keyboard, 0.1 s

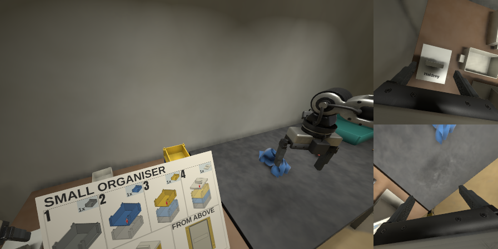R 353 320 346, 1 100 5, 99 0 -14, 110. L -483 447 182, -15 93 34, 91 0 42, 92. Base. Head -5 27. Camera 1387, 0 46 89, 100 0 0

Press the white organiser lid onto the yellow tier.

L> a1 f12 w2 x12
